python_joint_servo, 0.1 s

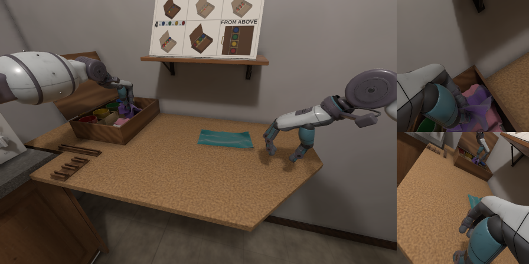R joints 110 60 -65 113 96 -69 -11, 681 -183 1007, 0 0 -100, 46 89 0, 40, tips 21 28 153, 30 88 155, 6 88 154. L joints 135 56 -104 68 90 -44 11, 965 508 1013, 15 -1 -99, -99 6 -15, 0, tips 21 -43 155, 29 -62 155, 6 -60 154. Torso joints 354. Base. Head 10 32. Camera 248 15 1327, 84 14 -52, 17 -99 0
right.servo_j([1.923, 1.040, -1.141, 1.967, 1.682, -1.198, -0.198])
right.gripper.move(0.040)
right.move_thumb(0.021, 0.028, 0.153)
right.move_index(0.030, 0.088, 0.155)
right.move_middle(0.006, 0.088, 0.154)
left.servo_j([2.359, 0.976, -1.812, 1.187, 1.566, -0.771, 0.189])
left.gripper.move(0.000)
left.move_thumb(0.021, -0.043, 0.155)
left.move_index(0.029, -0.062, 0.155)
left.move_middle(0.006, -0.060, 0.154)
torso.move(0.354)
base.move(0.000, 0.000, 0.000)
head.move(0.170, 0.551)

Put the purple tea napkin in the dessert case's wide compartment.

right.move_index(0.030, 0.088, 0.154)
left.servo_j([2.356, 0.991, -1.815, 1.210, 1.562, -0.800, 0.196])
left.move_thumb(0.023, -0.066, 0.148)
left.move_index(0.029, -0.051, 0.151)
left.move_middle(0.006, -0.056, 0.152)
head.move(0.168, 0.550)
